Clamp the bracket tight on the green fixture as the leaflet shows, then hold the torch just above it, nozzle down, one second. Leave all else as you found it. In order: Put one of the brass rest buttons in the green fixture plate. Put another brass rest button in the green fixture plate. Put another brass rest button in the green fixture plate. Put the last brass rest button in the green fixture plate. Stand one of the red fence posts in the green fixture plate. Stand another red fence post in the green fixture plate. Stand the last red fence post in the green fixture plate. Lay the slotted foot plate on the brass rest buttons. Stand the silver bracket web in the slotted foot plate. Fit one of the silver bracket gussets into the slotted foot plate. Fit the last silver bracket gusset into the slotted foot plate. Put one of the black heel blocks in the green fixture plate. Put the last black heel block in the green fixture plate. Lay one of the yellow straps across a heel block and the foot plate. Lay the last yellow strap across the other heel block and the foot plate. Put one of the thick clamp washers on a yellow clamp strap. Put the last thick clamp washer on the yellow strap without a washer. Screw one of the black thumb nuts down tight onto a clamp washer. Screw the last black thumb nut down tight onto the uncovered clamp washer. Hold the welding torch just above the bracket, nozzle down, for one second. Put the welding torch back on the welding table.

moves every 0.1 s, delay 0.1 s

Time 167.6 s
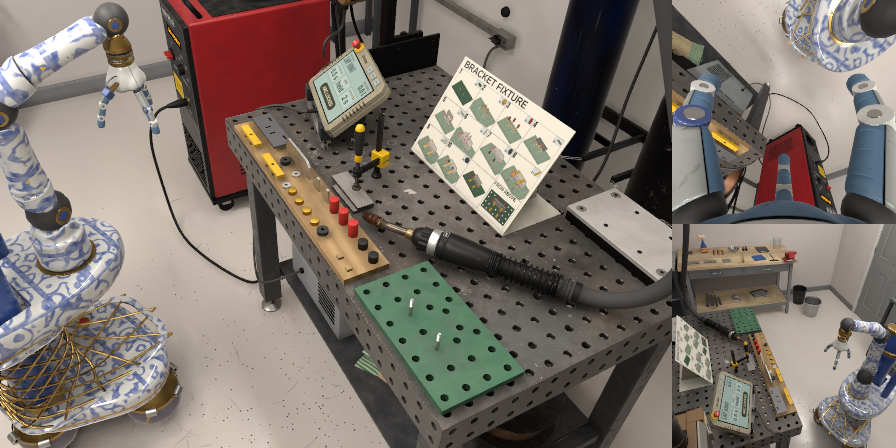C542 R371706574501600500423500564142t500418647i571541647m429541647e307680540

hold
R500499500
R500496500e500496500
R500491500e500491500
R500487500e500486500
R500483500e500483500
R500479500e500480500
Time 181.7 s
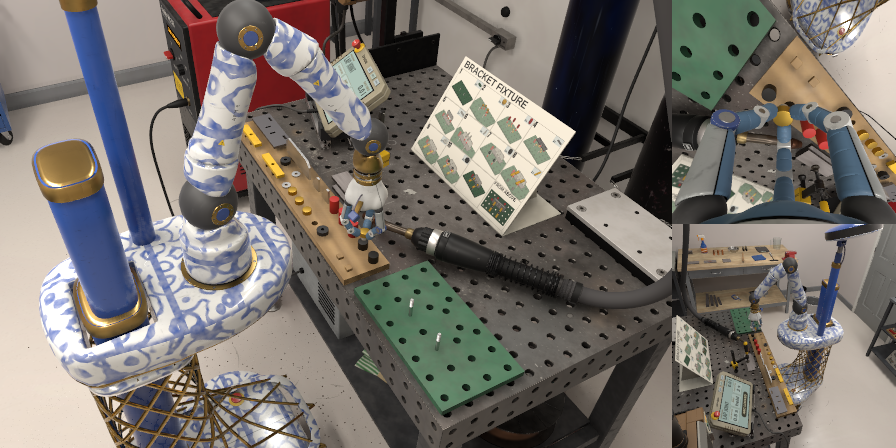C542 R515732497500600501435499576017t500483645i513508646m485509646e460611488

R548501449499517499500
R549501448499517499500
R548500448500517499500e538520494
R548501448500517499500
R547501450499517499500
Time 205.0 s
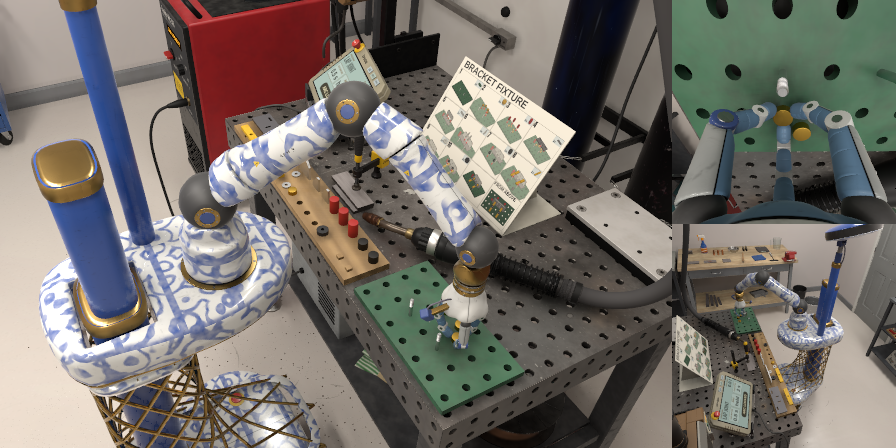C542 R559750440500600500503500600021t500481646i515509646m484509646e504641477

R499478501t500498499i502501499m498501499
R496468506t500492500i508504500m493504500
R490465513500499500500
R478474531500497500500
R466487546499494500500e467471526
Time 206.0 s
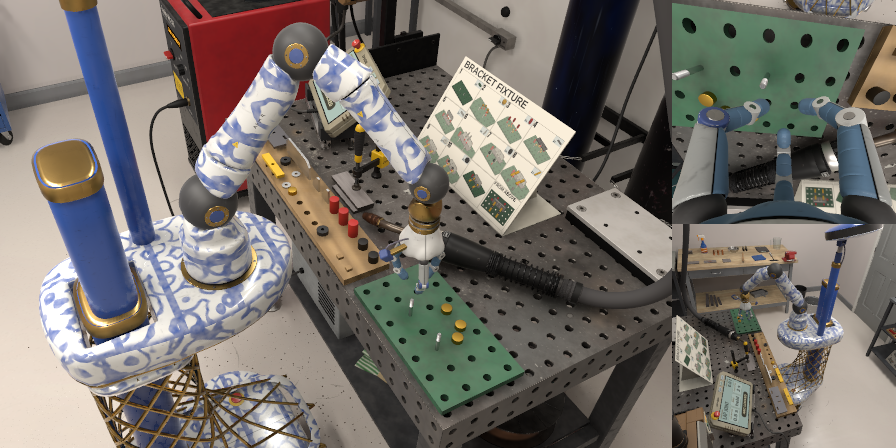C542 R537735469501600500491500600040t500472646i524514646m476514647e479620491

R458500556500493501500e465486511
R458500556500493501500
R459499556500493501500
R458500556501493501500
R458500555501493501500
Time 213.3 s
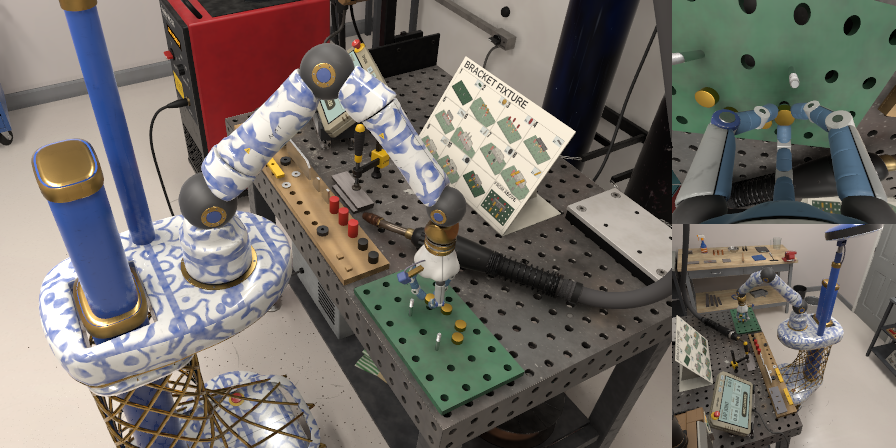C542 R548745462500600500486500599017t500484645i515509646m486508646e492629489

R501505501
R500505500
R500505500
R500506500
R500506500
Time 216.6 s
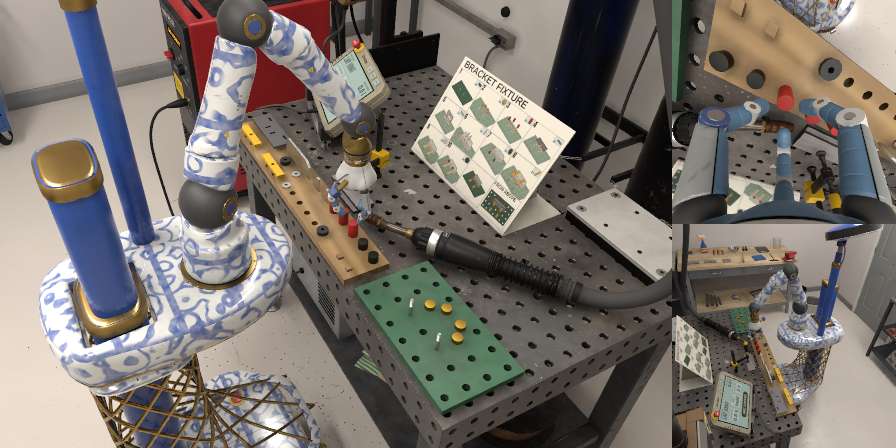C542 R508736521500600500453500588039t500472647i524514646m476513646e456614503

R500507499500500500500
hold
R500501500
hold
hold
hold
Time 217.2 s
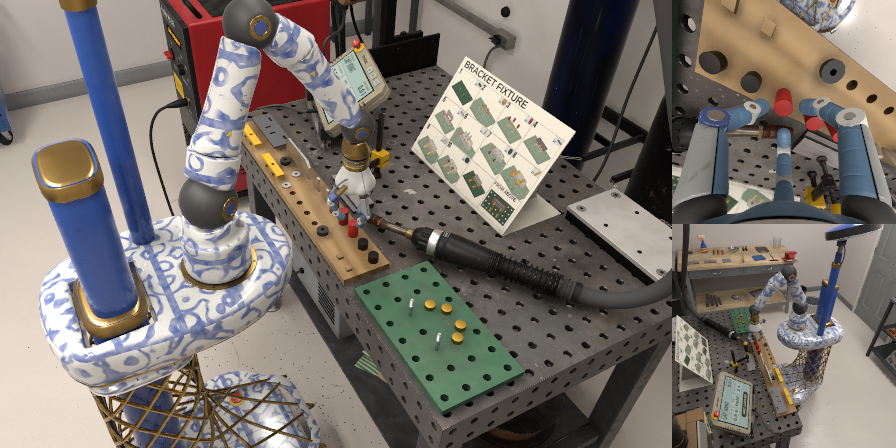C542 R508739521500600500453500588039t500472647i524514646m476513646e458615505

R500505499t500505500i497498500m504498500
R499510497
R499512497t500505500i497498500m504498500
R499511498t500505500i497498500m504498500
R499509499t500505500i497498500m504498500
R500507500t500505500i497498500m504498500
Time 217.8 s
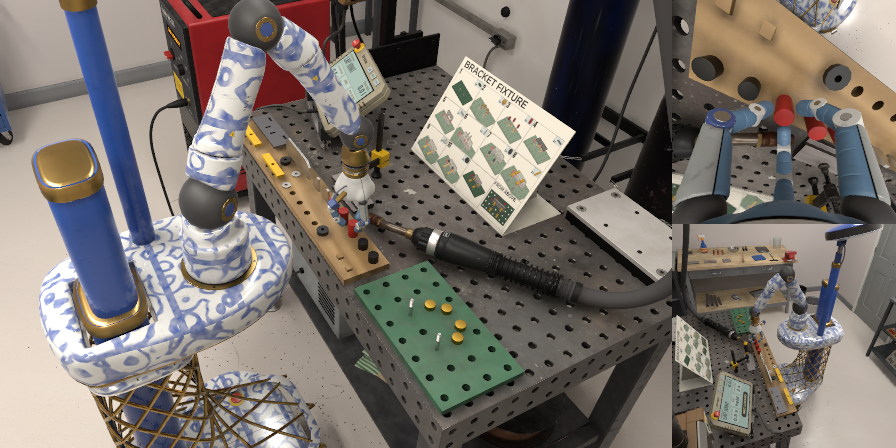C542 R507744520500600500453500588030t500478647i521512646m480511646e461616507

R500504500t500505500i497498500m504498500
Rt500499500i497498500m499500500
Rt500499500i497498501m499500500
Rt500506498i496497498m506496497
Rt500517493i484490491m519489490
Rt500522489i477486484m526485484
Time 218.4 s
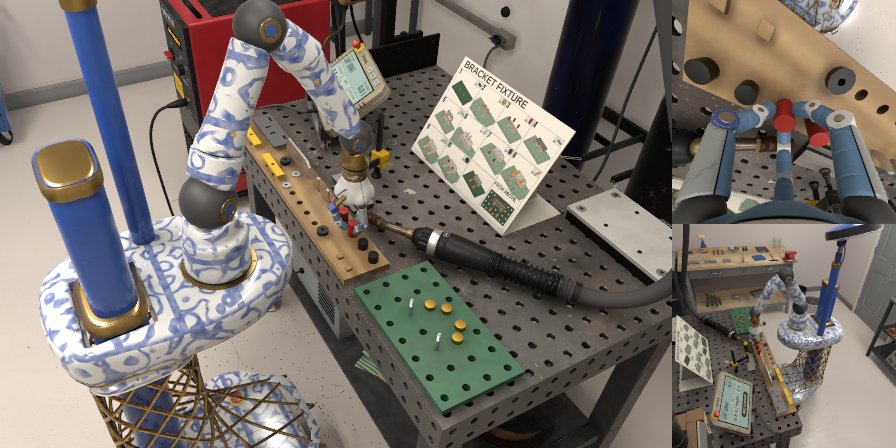C542 R507746520500600500453500588021t500482647i516510647m483510646e462617508

R500498500
R500489500i478487485m523486485
R500478500
R501466499
R505459495500501500500t500521488i477487484m525485483
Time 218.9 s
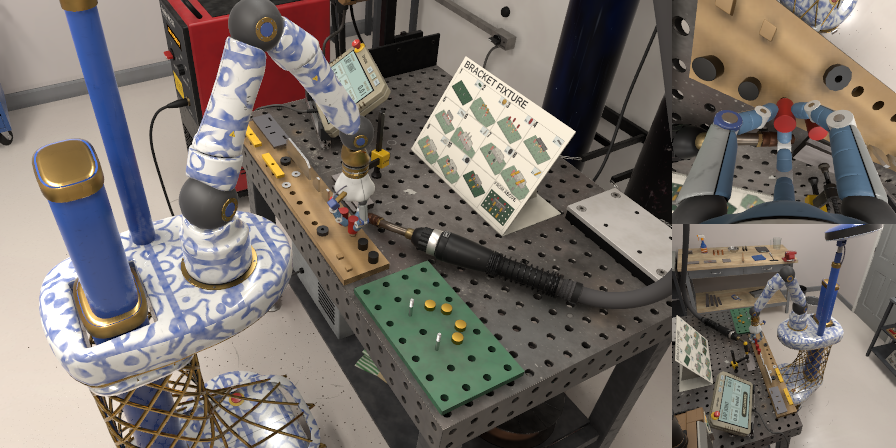C542 R507742520500600500453500588019t500484647i516509646m485509646e459615505

R518465479500503500500t500523486i474485481m527483480
R532477462500505500500t500526484i471483478m530482477e506498488
R541490452500507501500i470482477m531481475
R544496449500507501500t500526484
R544500448499507500500
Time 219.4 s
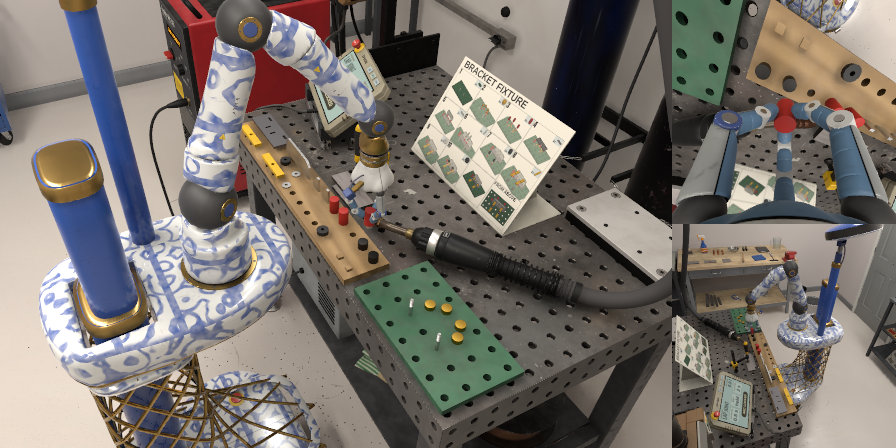C542 R519727507500600501459499591018t500484646i515509645m485509646e458612497

R544500447499507499500
R544500447499507499500
R544500448500507499500e537519494
R544500448500507499500
R543500449500507499500
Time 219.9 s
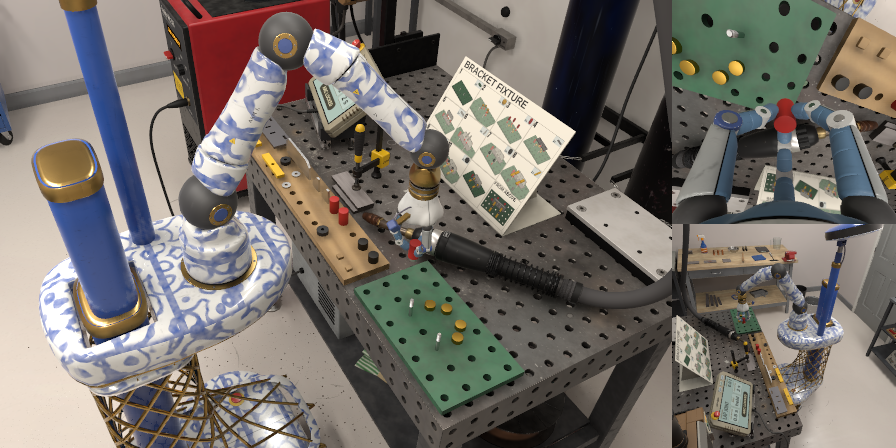C542 R542727480499600500471499596018t500484646i515509645m485509646e477619494

R544500447500507499500
R543501449500507499500
R541505451499507499500e537532478
R536511457499507499500e534534479
R524520473i470483478e524527485
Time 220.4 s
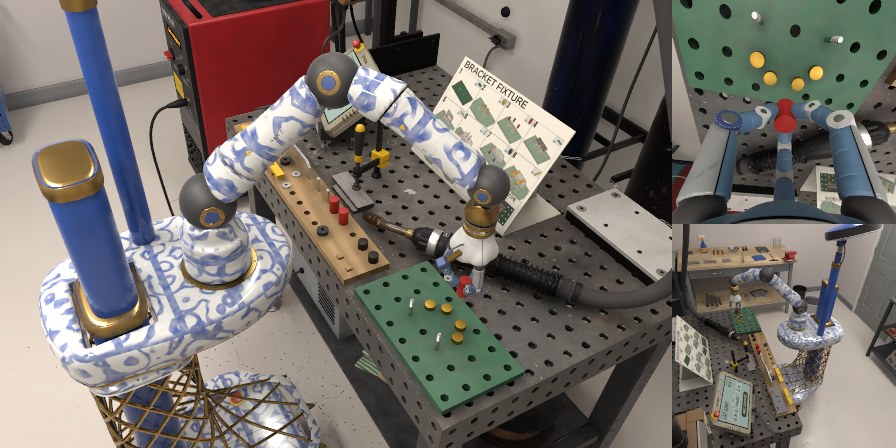C542 R564728453499600500483499599018t500484646i515509645m485509646e497634484

R510525489e514517493
R502522498
R500517501
R500511500
R499506500
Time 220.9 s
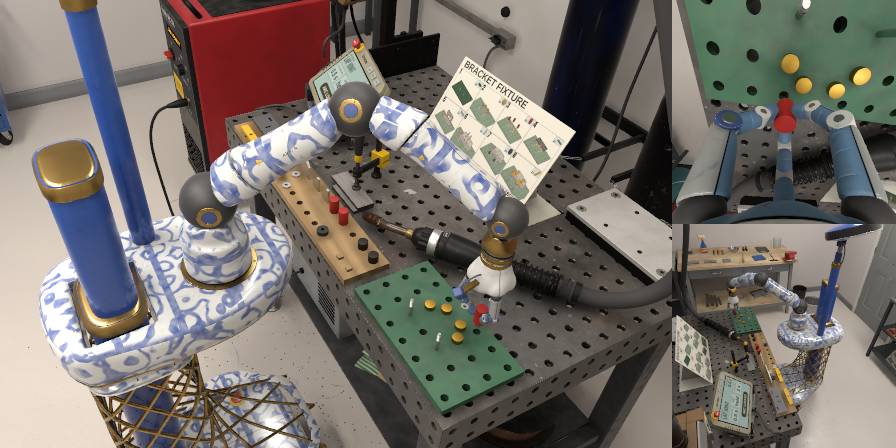C542 R571738446500600500486500599018t500484646i515509645m485509646e505643480

R499502500
R500500501
hold
hold
hold
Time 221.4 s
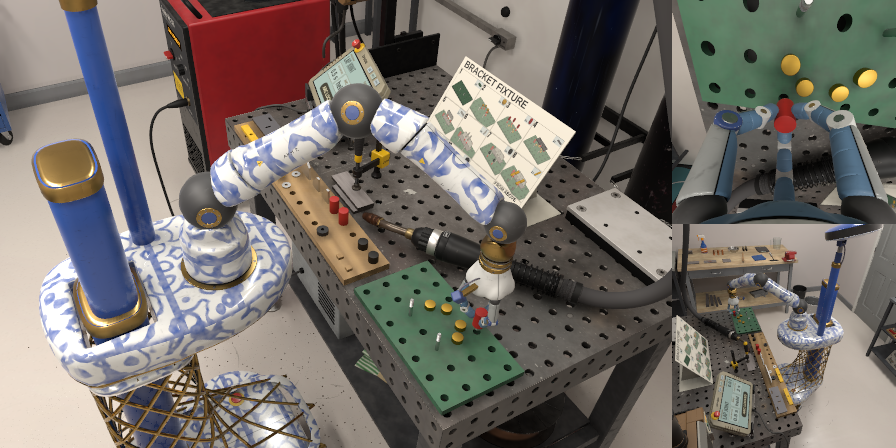C542 R571740446500600500486500599018t500484646i515509645m485509646e506644480

R500500499
R501502498
R501504498
R500504499
R500504500
R500504500
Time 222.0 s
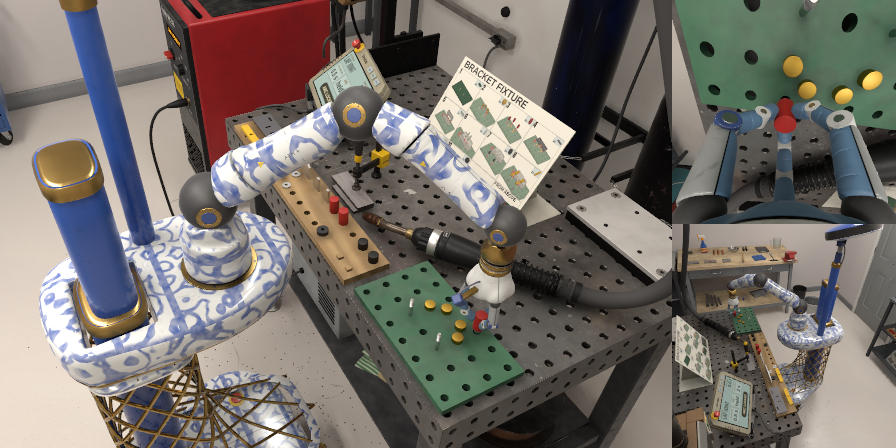C542 R571742446500600500486500599018t500484646i515509645m485509646e506645480

R500505500
R500506500
R500506500
R500505501
R500503501
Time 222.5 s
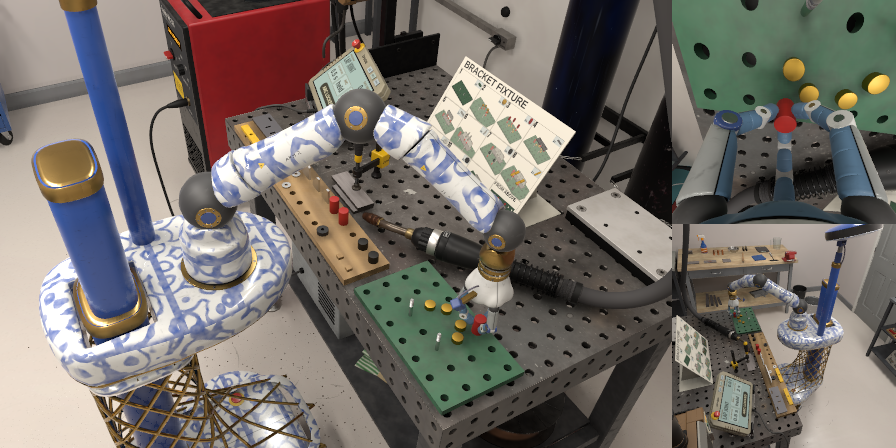C542 R571745445500600500486500599018t500484646i515509645m485509646e507646479

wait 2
Rt500514493i484491491m517489490
R501500501t500499500i499500500m501500500
R501499500i501500500m499500500
R500497500t500499500i501501500m499501500
R500489500t500499500m499501500
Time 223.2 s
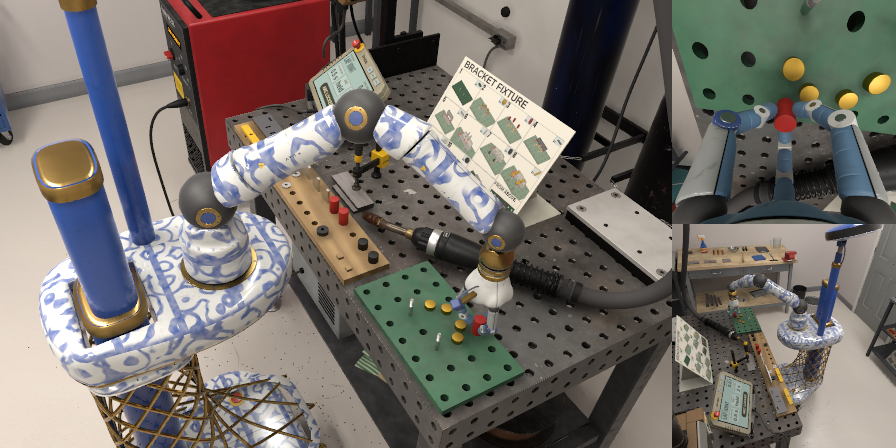C542 R571745446500600500486500599022t500482647i517510646m484510646e507646479

R499480502t500498499i501501499m498501499
R492476510500499500500t500490500i507504500m493504500
R483477521500498500500t500489499m493503500e482477516
R472485535500496500500t500493500i505502501e475472524
R463493546500494500500e470471527
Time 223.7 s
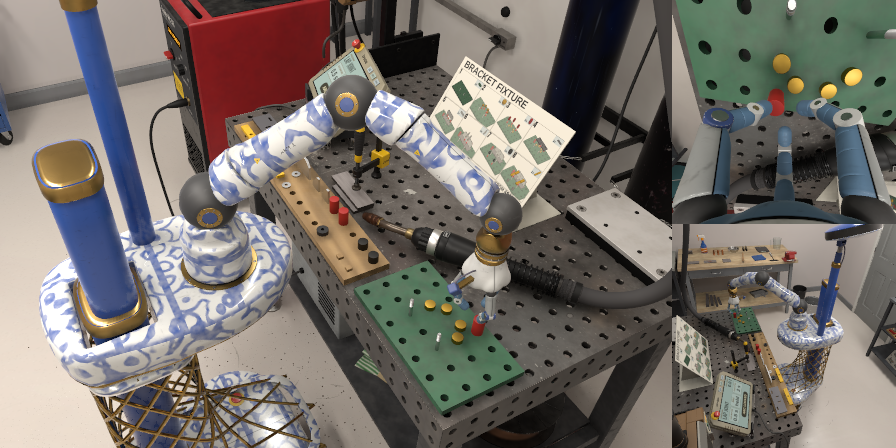C542 R568736450500600500485500599036t500474646i523514646m479513646e502639483

R458498552500494501500
R457499554500494501500
R457499554500494501500
R457499553500493501500
R457499553500493501500e465483517
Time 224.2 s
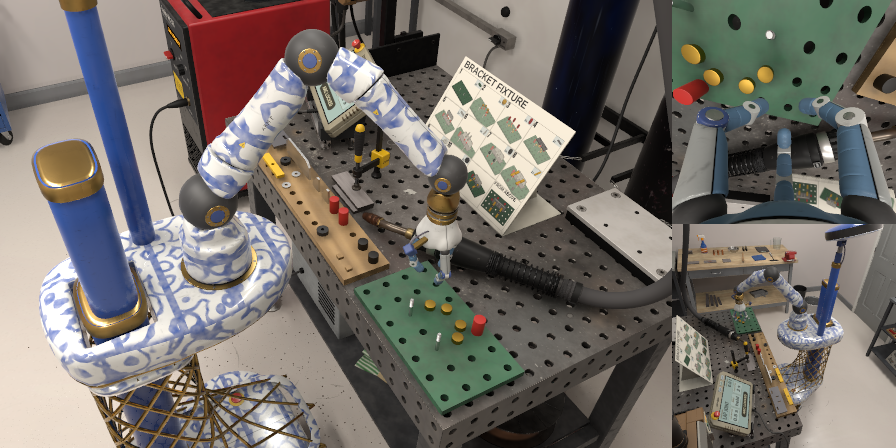C542 R547735476501600500474500597040t500472646i525514647m476514646e484624495

R457499553500493501500e465486516
R457499553500494501500e467487513
R458499553500494501500e469489510
R458500553500494501500e471491508
R458500553500493501500e472494507
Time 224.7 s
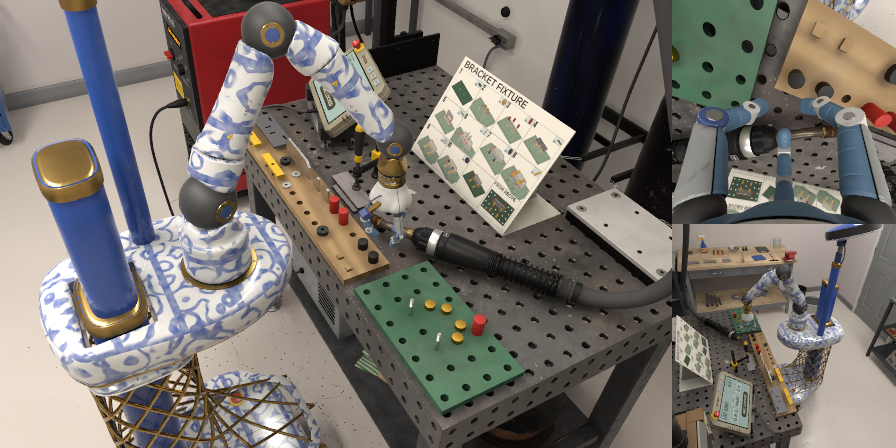C542 R522734506501600500462501593040t500472646i525514647m476514646e462615502

R460499550501494501500e475495507
R462499547501494501500
R469501538500495501500
R478504528
R489508515501499501500
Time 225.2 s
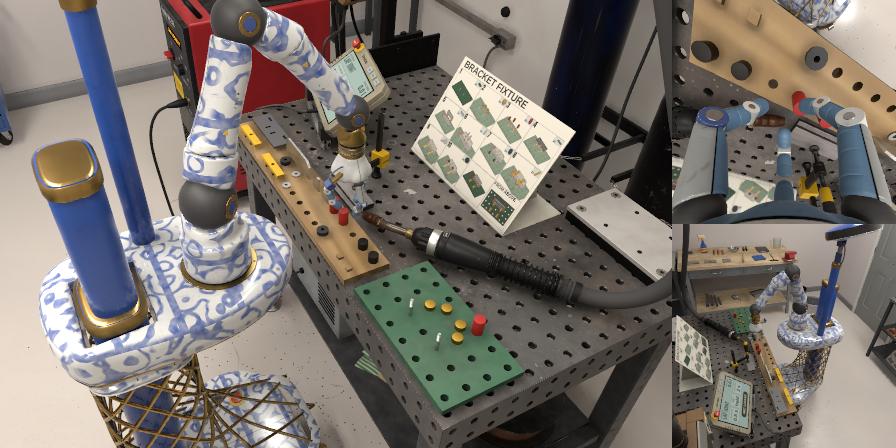C542 R503735529501600499453501588040t500472646i525514647m476514646e452614506

R496511505
R500510500
R500507499500500500500
hold
hold
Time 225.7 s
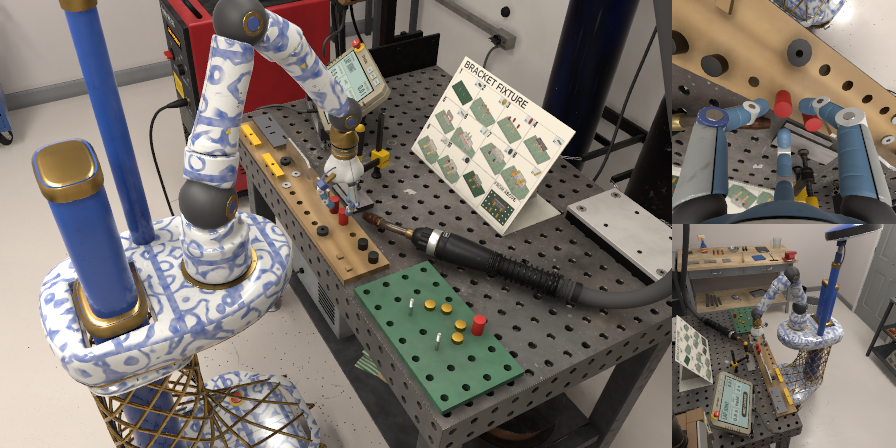C542 R501739532500600500453500588040t500472646i525514647m476514646e453615509

hold
hold
hold
R501505500t500504501i495498500m503498501
R501510500
R501512500t500505500i495498500m504498500
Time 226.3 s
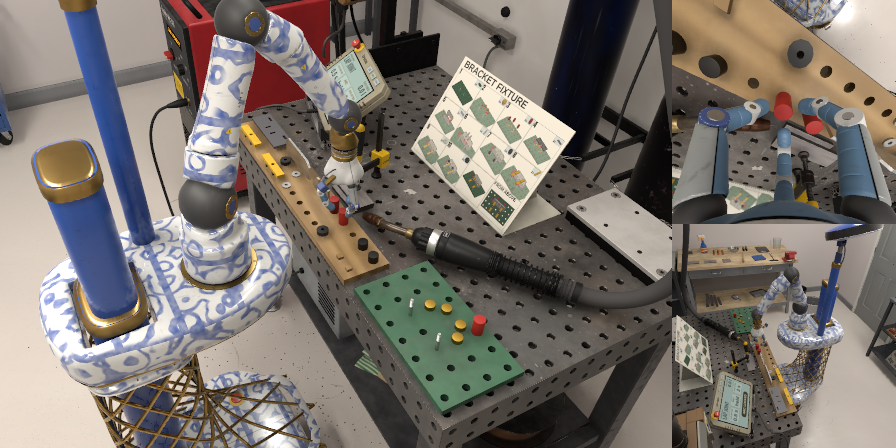C542 R501741532500600500452500588037t500474647i523513647m477513647e454616509

R501511499t500506500i495497500m505497500
R500509499500499500500t500506500i496497500m505497500
R500507500t500505500i496497500m505497500
Rt500506500i495497500m505497500
Rt500501499i499499499m502499499
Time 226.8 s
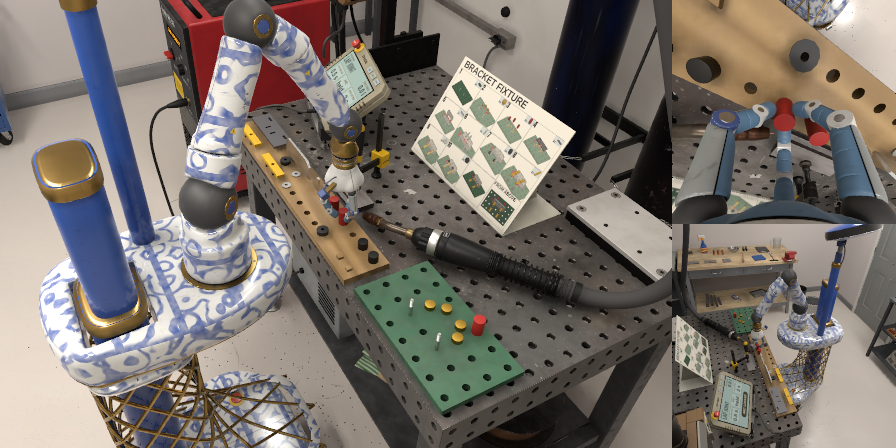C542 R502746532500600500452500588023t500481647i517510647m483510647e457618512

Rt500511494i486492492m514492492
Rt500521488i474485482m525485482
Rt500527483i467481474m532481474
Rt500526484i468482475m531481475
Ri469482476m531482476
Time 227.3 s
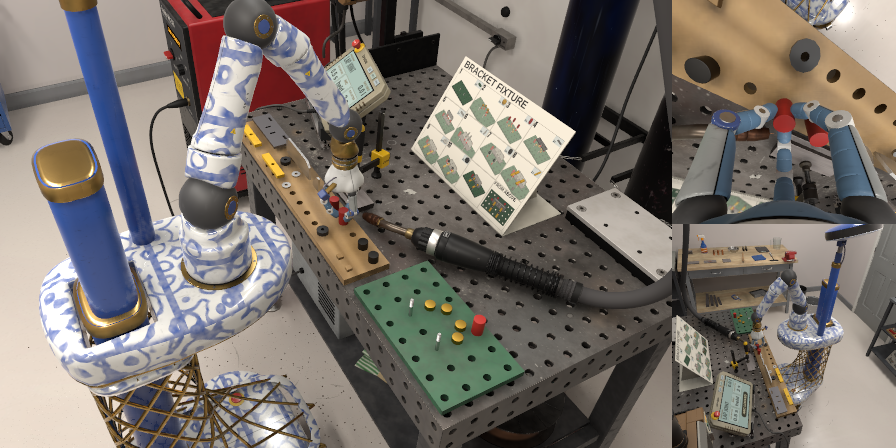C542 R502746532500600500452500588018t500483646i515509646m485509646e457618512

Rt500525485
hold
hold
hold
R500488500
R500477499
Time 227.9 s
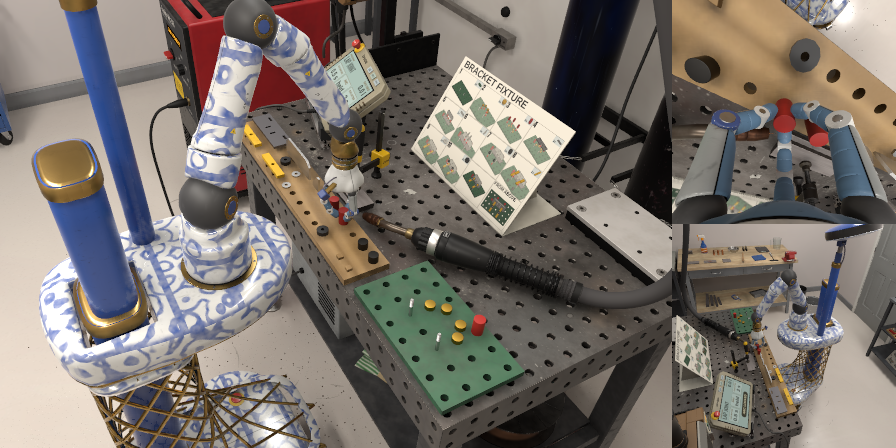C542 R502745532500600500452500588018t500484645i515509646m485509646e457618512

R502464498
R505459495500501500500
R517465483500503500500e492490479
R529478468500505500500e504496487
R537490460500507500500e514501494
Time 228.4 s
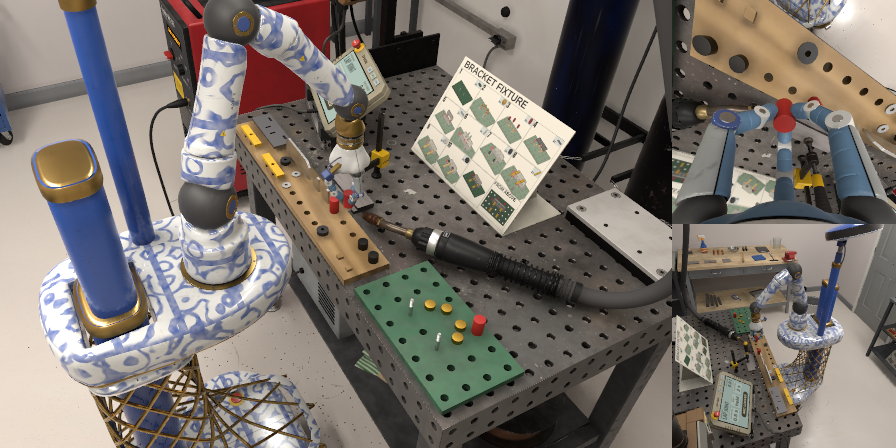C542 R506729527500600500454500589018t500484645i515509646m485509646e451612502

R539496457500507500500
R538499456499507500500
R539500457499507500500
R539500457500507500500
R539500457500507499500
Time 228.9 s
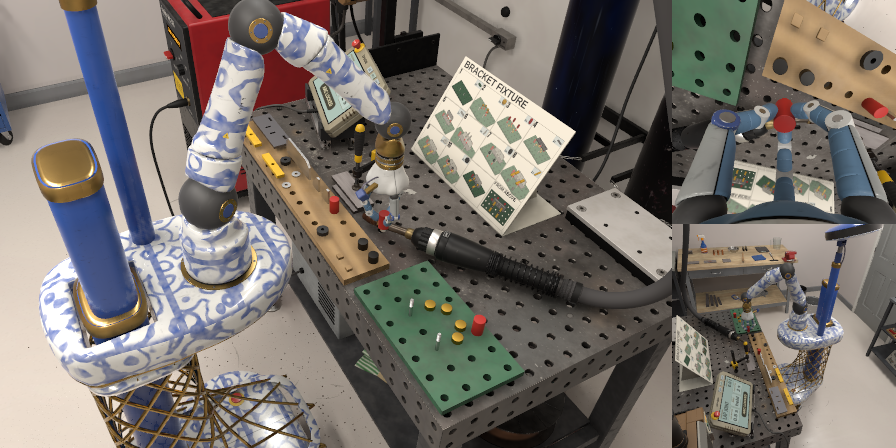C542 R526727504499600500466500594018t500484645i515509646m485509646e462614500

R539499456500507499500i469482475m530480476e529513499
R538499457500507499500
R538500457499507499500
R538501456499507499500
R538504457500508499500
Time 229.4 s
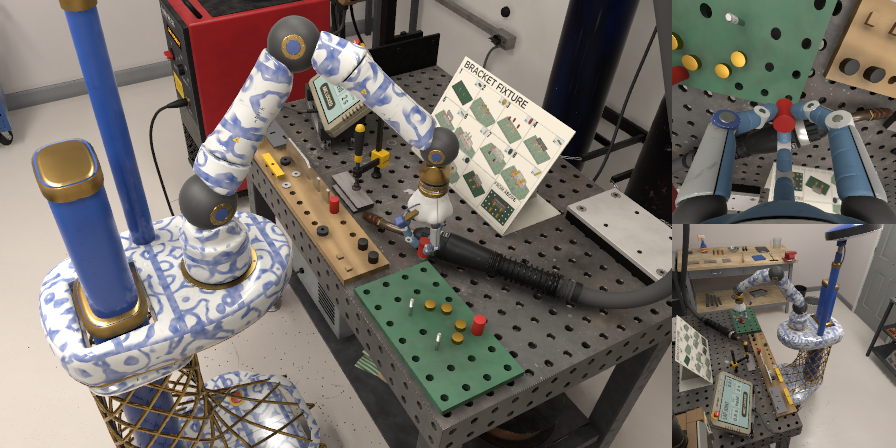C542 R549727480500600500479500598018t500483646i515509646m485509646e482623497

R535509461500507499500e534524489
R523518474500504499500
R510526488
R502523497
R500517500
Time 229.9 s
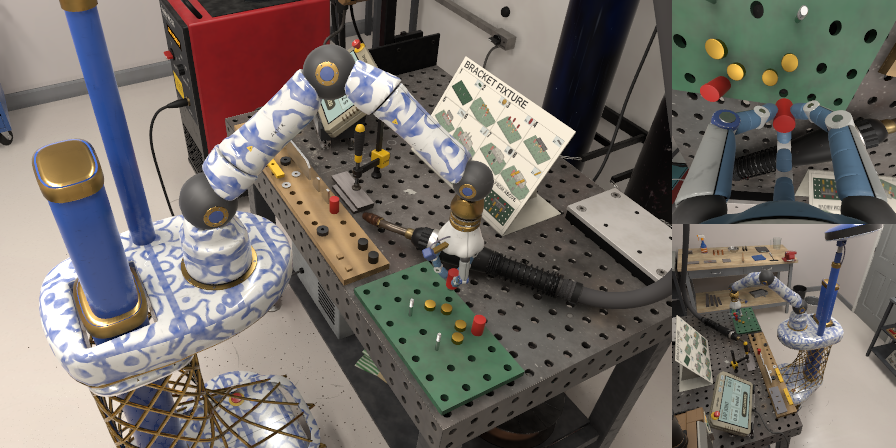C542 R559736468500600500485499599018t500483646i514509646m485509646e493632493

R500511501
R500506501
hold
R499500500
hold
hold
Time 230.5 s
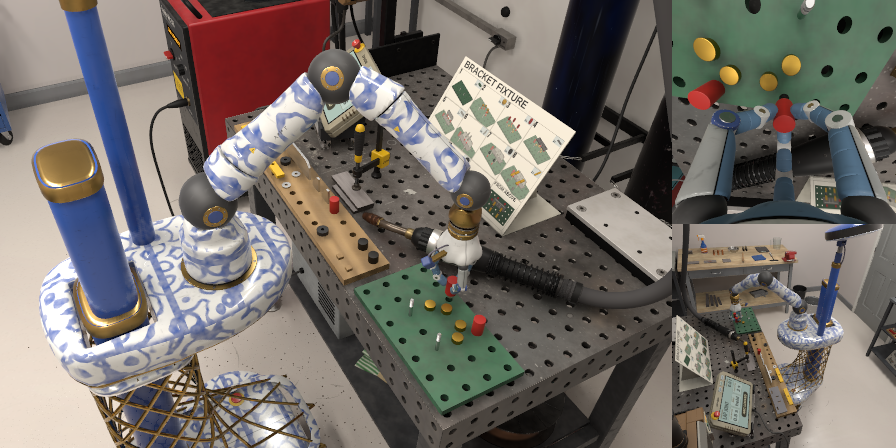C542 R559740468500600500486500599018t500483646i514509646m485509646e495634493

hold
R500500500
R500502500
R500504500
R500505500
R500505500
R500505500
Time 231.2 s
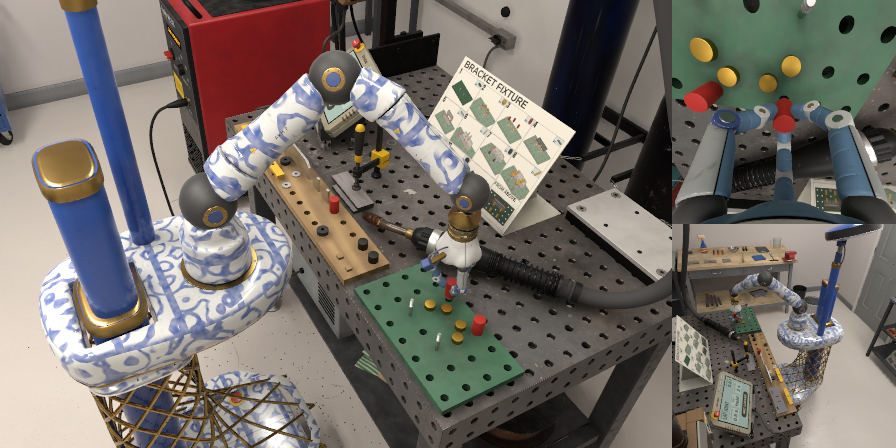C542 R559742468500600500485500599018t500483646i514509646m485509646e496635493

R500505500
R500506500
R500506500
R500505500
R500503500
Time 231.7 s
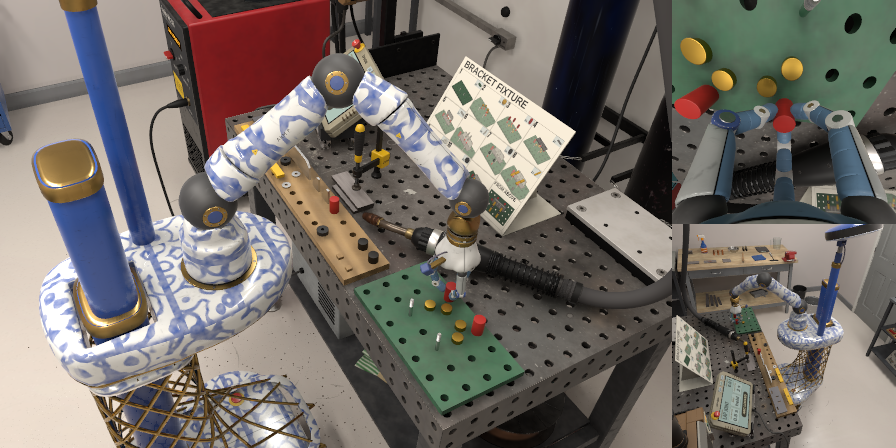C542 R559745468500600500485500599018t500483646i514509646m485509646e497636493

R500502500
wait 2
R500501500t500513494i483490490m517490490
R500500500t500501500i499500500m501500500
R500499500t500499500i501500500m499500500
R500497500t500499500i501501500m499500500
R500489500t500498499i501501499m499500499
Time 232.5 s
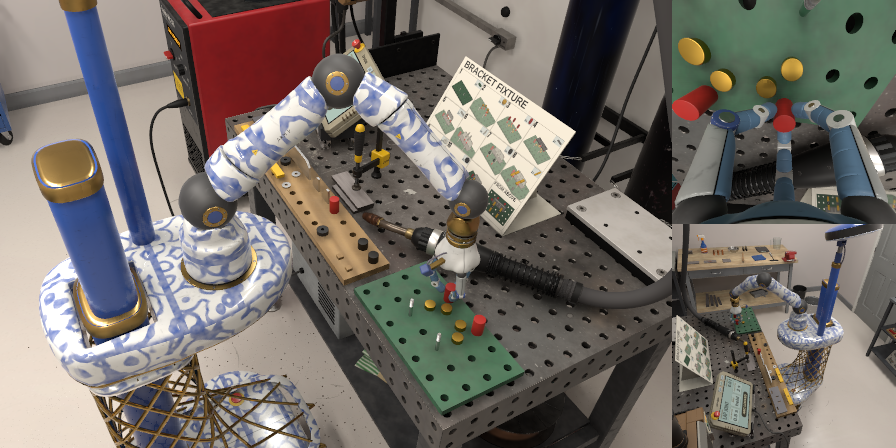C542 R559745468500600500485500599022t500482646i516510646m484510646e497636493

R499480501t500498499i501501499m498501499
R492475510500499500500t500492500i507504500m493504500e484486507
R483477521500498501500e478482513
R471485535500496501500e470478516
R461493546500494500500e465477518
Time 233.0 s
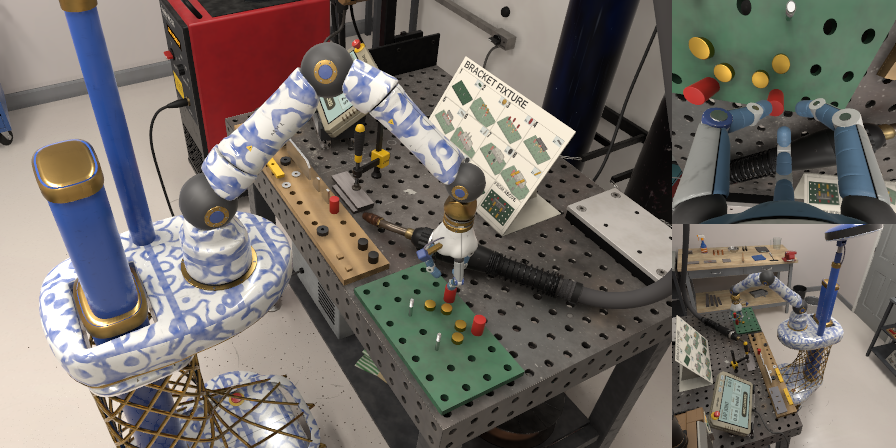C542 R556736472500600500484500599035t500474646i522513646m478513646e491631495

R456498552500493500500
R455499554500492501500
R456499553500492501500
R456499552500493501500
R456499552500493501500e466490511
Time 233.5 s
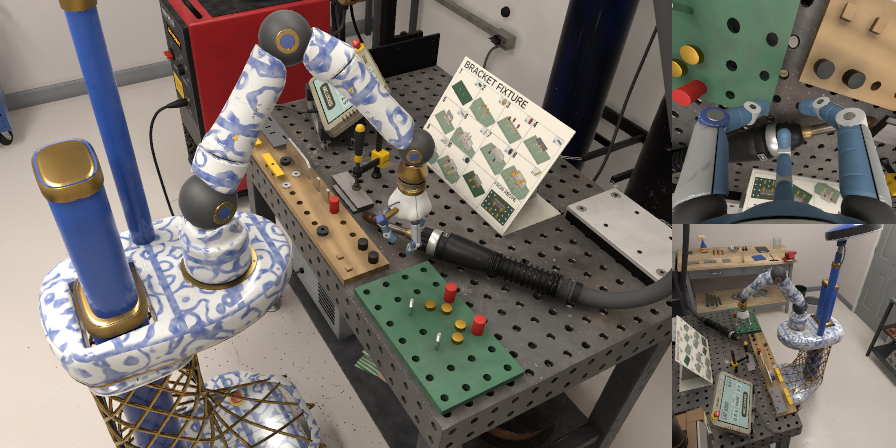C542 R534735498501600500472500596039t500473646i524514646m476514646e472619503

R456499553500493501500
R455500554500493501500
R457499552500493501500
R458499550500493501500
R460500548500493501500
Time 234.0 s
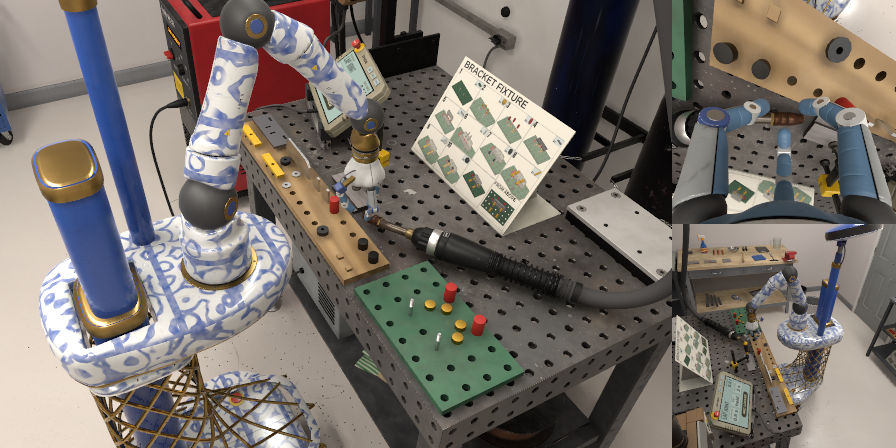C542 R511734525501600500460500592040t500473646i524514646m476514646e455615507

R468502538501495500500e483501511
R477504528501496500500
R487508515
R496511505
R500510500
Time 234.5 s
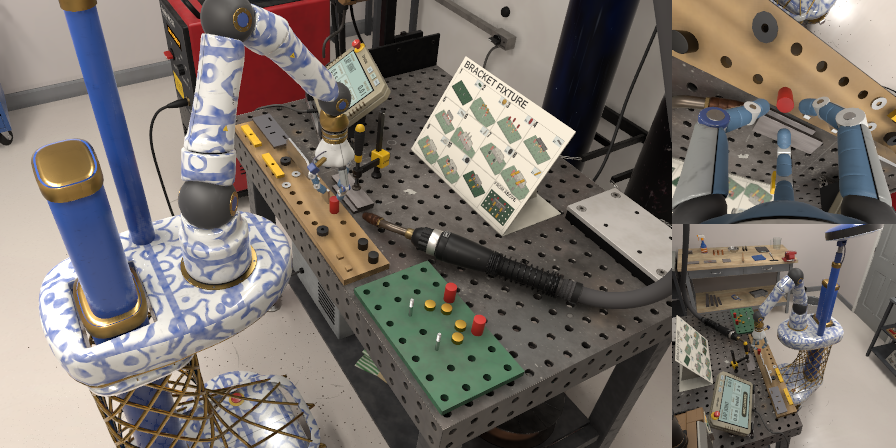C542 R496736543501600500453501588040t500473646i524514646m476514646e448616512

R500506499
R500503499
hold
hold
hold
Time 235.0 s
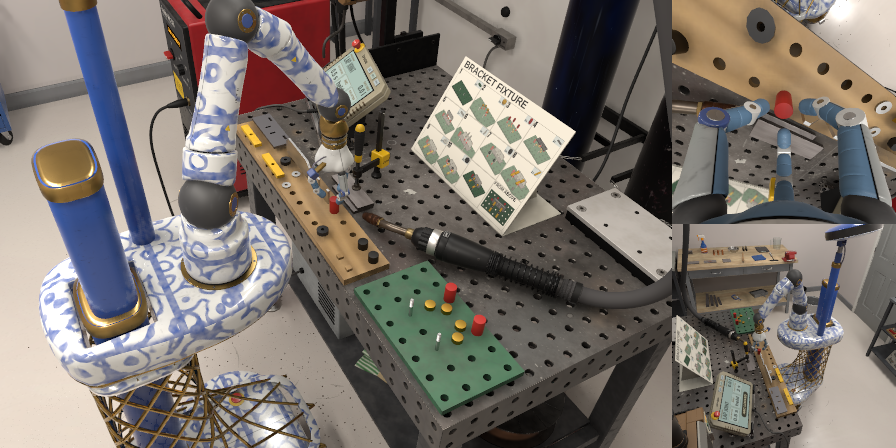C542 R496739543500600500453500588040t500473646i524514646m476514646e449617514

hold
R500505500t500504500i497498500m504498500
R500510500500500501500
R501513500t500504500i497498500m504498500
R501512500t500504500i497498500m504498500
R500509500t500504500i497498500m504498500
R499506500t500504500i497498500m504498500
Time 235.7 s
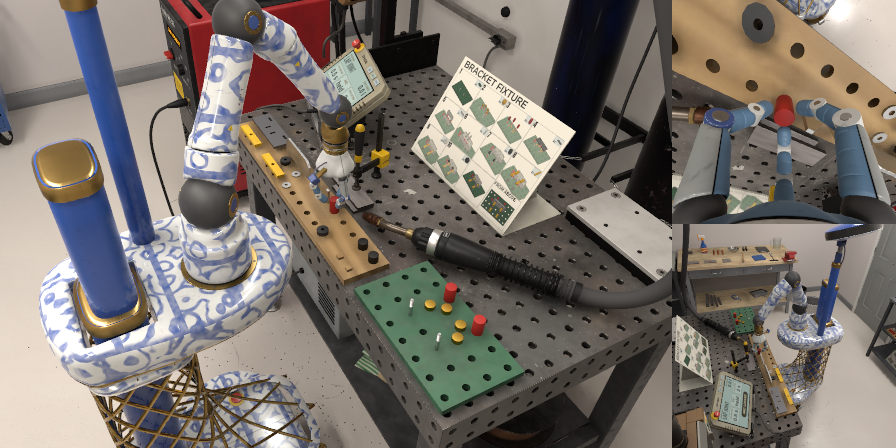C542 R496744543500600500453500588031t500477646i521512646m480512646e451619517

R500503500t500504500i496498500m504497500
Rt500499500i496498500m504497500
Ri496498500m500499500
Rt500501500i500499500m501499499
R500500499t500512495i488493493m514492492
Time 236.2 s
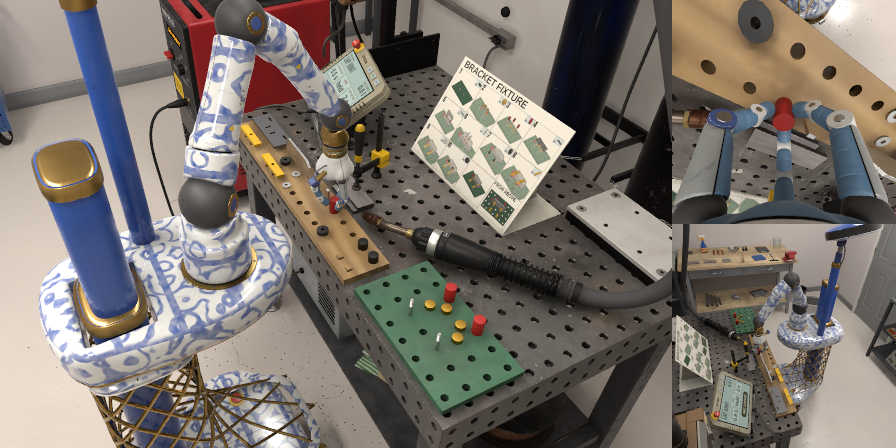C542 R496745543500600500453500588023t500479646i516510647m484509647e452620517

Rt500520491i478487486m524487485
Rt500519490i477487485m524486484
Rm523486485
R500494500
R500484500
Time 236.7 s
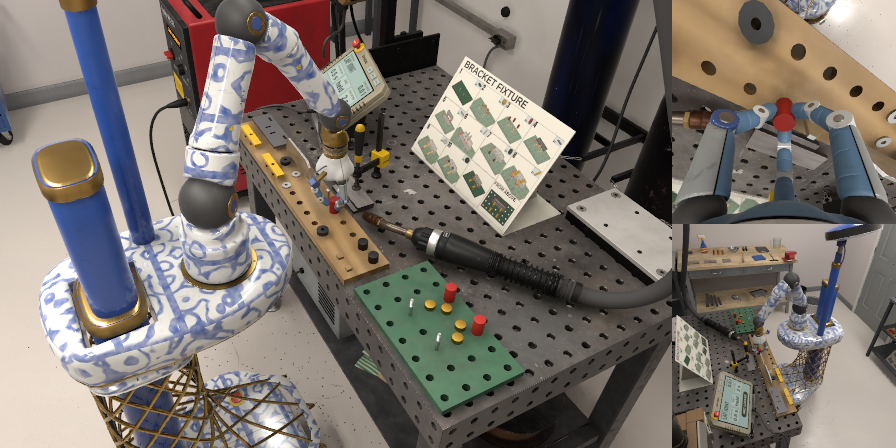C542 R496746543500600500453500588019t500482646i515509646m486509646e452620517

R500472500
R501461499
R508461489499502500500t500520489i475485482m525485482
R518470473499504500500t500523487i472484479m528483479
R527483460500506500500t500525485i469482476m531482476e505494482
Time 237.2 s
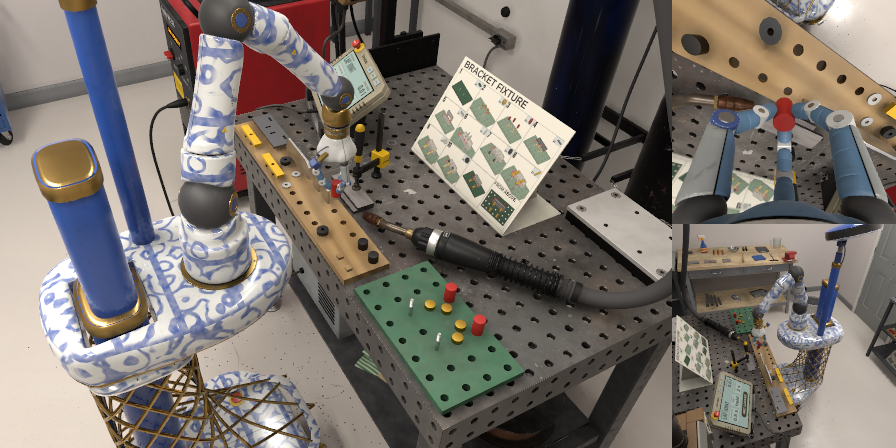C542 R499729538500600500455500589018t500483646i515509645m486509646e448613505

R531492453500507500500i470483477
R531498452499507500500
R532500451499507500500
R532500452500507500500
R532499451500507499500
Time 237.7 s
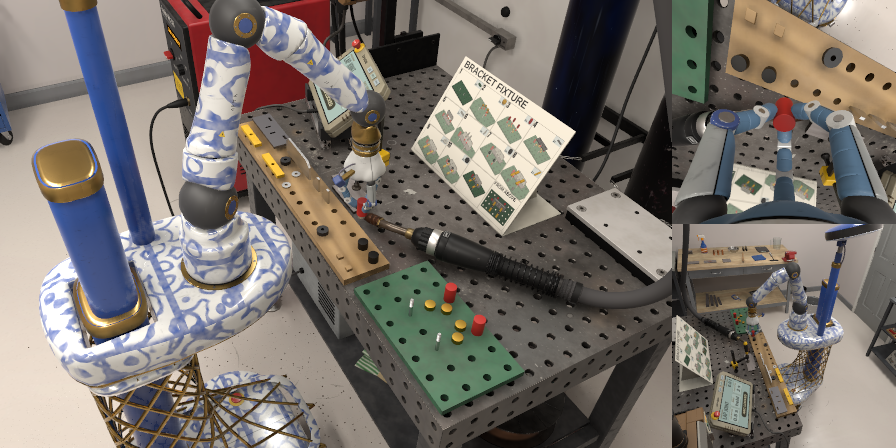C542 R514727516499600500465499594018t500483645i515509645m486509646e453612501

R531499452499507499500e520506499
R531500452499507499500e523508501
R532500452500507500500e526509499
R532500452500507500500
R531502453499507499500
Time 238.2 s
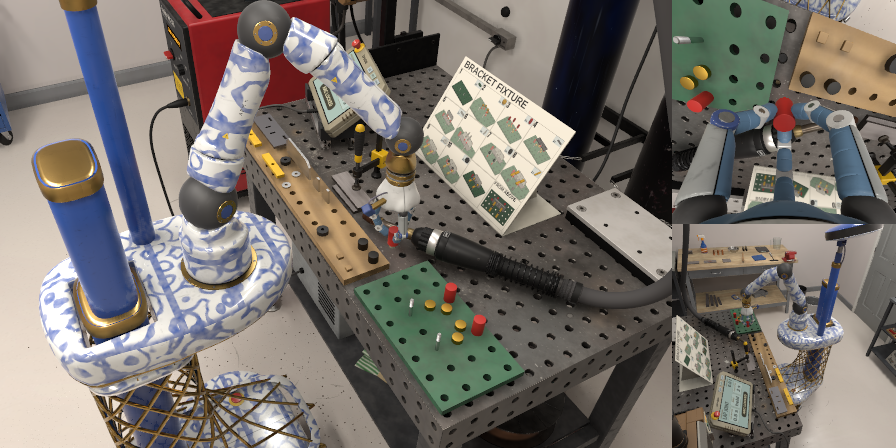C542 R531727490499600501477499597018t500483645i515509645m486509646e465615499

R530506454499507499500
R523514464500506499500
R513524480
R504525494
R500520500e511510505
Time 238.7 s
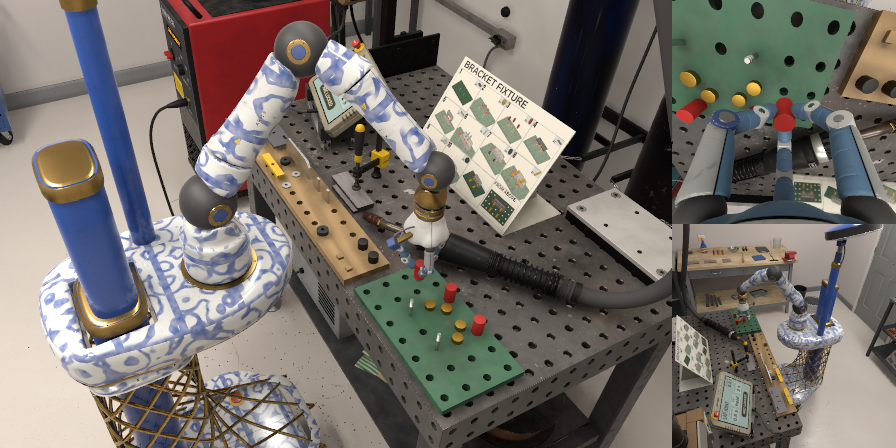C542 R542736473500600501486499599018t500483645i515509645m486509646e483624496

R499513501
R499508500
R499504500
hold
hold
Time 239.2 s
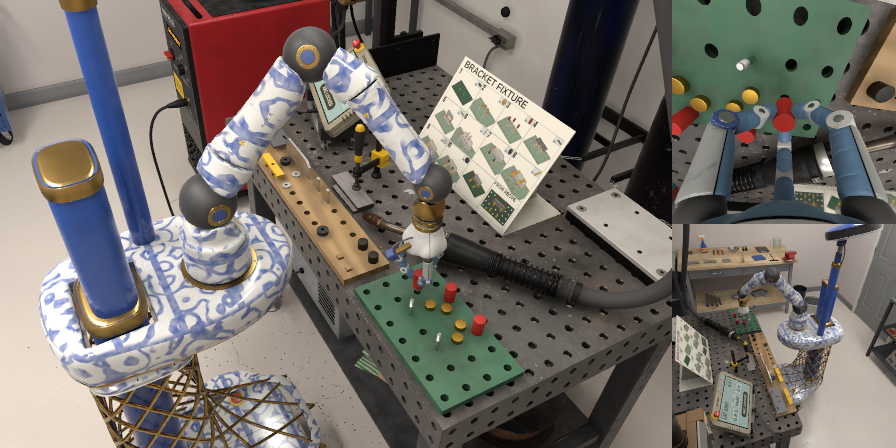C542 R542740473500600501486500599018t500483645i515509645m486509646e485626497

hold
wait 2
R501501501
R501502501
R501504501
R501504501
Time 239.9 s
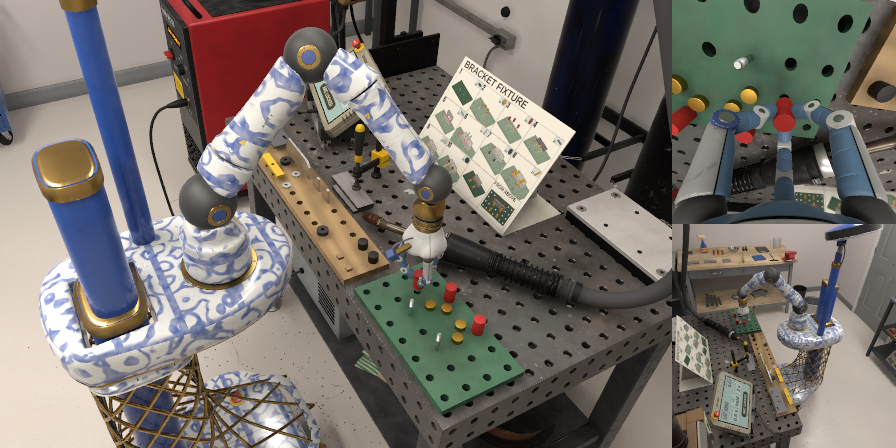C542 R542741474500600500486500599018t500483645i515509645m486509646e485626497

R501504500
R500504500
R499504500
R499505500
R500506500
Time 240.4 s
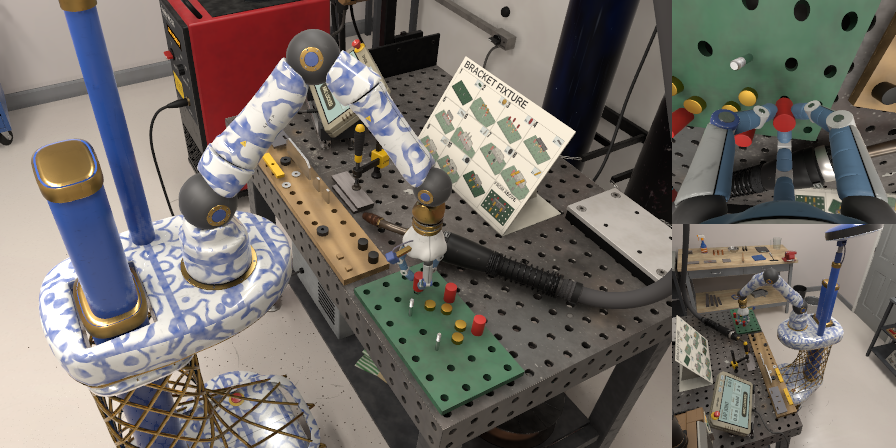C542 R543743474501600500486500599018t500483645i515509645m486509645e486627497

R501500500
hold
R500500500
hold
hold
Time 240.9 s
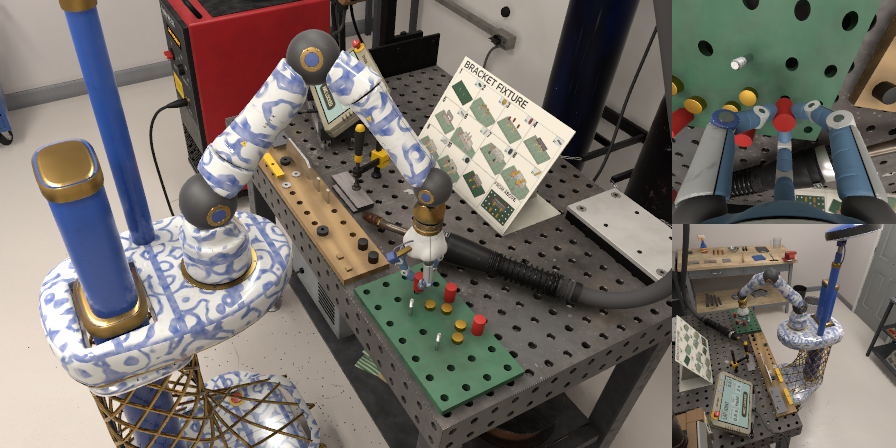C542 R543743474501600500486500599018t500483645i515509645m486509645e486627497

hold
R500498500
R500496500
R500495500
R500495500
R500496500
